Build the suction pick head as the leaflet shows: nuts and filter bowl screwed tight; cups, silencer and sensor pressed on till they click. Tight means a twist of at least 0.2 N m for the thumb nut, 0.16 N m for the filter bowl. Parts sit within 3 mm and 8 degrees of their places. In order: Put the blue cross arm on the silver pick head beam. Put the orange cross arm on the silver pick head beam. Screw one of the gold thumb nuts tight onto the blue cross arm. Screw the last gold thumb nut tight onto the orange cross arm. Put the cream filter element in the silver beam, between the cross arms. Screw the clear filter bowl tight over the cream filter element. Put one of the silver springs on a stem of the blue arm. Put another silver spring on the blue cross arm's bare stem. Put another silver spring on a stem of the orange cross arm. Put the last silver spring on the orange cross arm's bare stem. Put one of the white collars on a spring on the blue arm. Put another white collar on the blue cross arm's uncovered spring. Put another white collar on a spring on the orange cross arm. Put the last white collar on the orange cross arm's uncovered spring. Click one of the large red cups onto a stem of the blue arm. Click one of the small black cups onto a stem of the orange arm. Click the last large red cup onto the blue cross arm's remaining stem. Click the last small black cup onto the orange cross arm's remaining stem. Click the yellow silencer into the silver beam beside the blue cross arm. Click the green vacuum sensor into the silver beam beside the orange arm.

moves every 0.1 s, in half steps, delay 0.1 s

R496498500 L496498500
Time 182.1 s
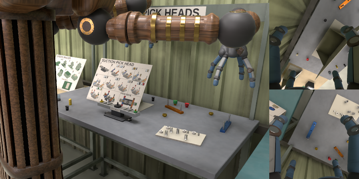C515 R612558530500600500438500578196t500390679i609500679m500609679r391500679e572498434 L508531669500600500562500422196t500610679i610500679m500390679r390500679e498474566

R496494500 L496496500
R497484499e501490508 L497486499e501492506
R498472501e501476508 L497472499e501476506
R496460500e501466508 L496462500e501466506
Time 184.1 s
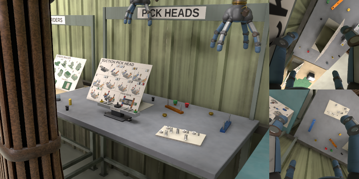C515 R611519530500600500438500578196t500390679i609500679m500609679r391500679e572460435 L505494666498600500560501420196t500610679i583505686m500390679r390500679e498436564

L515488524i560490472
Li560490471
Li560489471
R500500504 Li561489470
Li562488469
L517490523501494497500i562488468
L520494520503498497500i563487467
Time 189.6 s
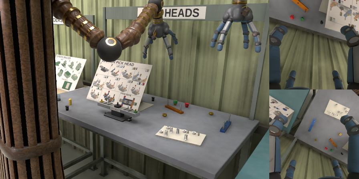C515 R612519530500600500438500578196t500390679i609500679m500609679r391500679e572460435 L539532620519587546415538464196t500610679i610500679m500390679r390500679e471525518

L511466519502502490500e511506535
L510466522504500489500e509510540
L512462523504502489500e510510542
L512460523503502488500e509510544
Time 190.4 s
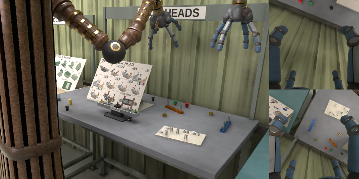C515 R612519530500600500438500578196t500390679i609500679m500609679r391500679e572460434 L546515629534580550421552469196t500610679i610500679m500390679r390500679e474530537

L510464513506508489500e499518557
L509468509505510491500e497518556
L508472508506510493500e494518560
L508476503504510494500e492518561
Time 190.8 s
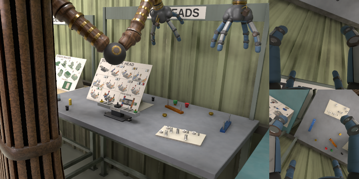C515 R612519530500600500438500578196t500390679i609500679m500609679r391500679e572460434 L550507632541576551422558476196t500610679i610500679m500390679r390500679e473534550

L506484499505512496500e487518560
L507490497503512497500e485518559
L508498492502514499500e484518557
L507504490502516499500e481518556
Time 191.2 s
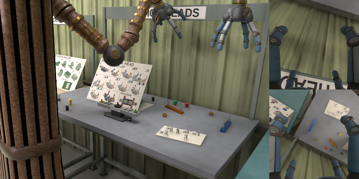C515 R612519530500600500438500578196t500390679i609500679m500609679r391500679e572460434 L552504631547573549422560485196t500610679i610500679m500391679r390500679e470538562

L507510490503516501500e479518555
L508516488501516502500e478514554
L509522485499518503500e479512551
L511526484497520503500e478512549
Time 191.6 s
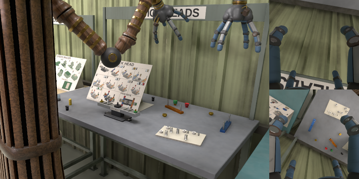C515 R612519530500600500438500578196t500390679i609500679m500609679r391500679e572460434 L555507628551573545419559495196t500610679i610500679m500391679r390500679e465542574

L511530484498520505500e478510549
L509536485496518506500e477510547
L506540484494518505500e476510544
L503540483494518505500e475508542
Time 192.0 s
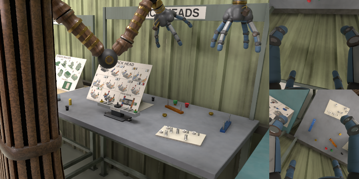C515 R612519530500600500438500578196t500390679i609500679m500609679r391500679e572460434 L558515624553576537417555505196t500610679i610500679m500391679r390500679e459545584

L502542484494518507500e476506539
L497546484492518508500e476506535
L495546483491516509500e477506532
L493544484491514509500e477506532
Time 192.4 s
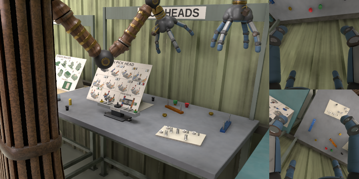C515 R612519530500600500438500578196t500390679i609500679m500609679r391500679e572460434 L559526620552581527415550514196t500610679i610500679m500391679r390500679e453547591

L491544484491514509500e477506528
L486544484492512508500e478506525
L486542484492510508500e479506522
L485538487490510507500e482504519
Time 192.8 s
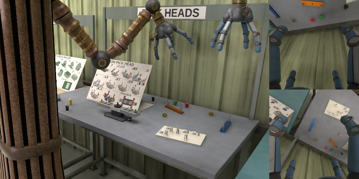C515 R612519530500600500438500578196t500390679i609500679m500609679r391500679e572460434 L557536615549586518413545519196t500610679i610500679m500391679r390500679e448549597

L485532487490510507500e484502518
L485530487492508506500e486502517
L486528489494506505500e489502514
L487524490495506504500e490500511
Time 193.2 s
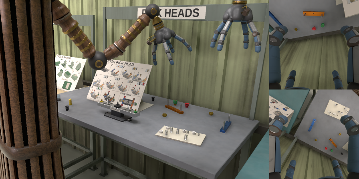C515 R612519530500600500438500578196t500390679i609500679m500609679r391500679e572460434 L555543612546588510412543522196t500610679i610500679m500391679r390500679e445550599

L488518492495504504500e493498510
L491514495495502504500e497498508
L492508497497502503500e501498506
L493502499e500498504
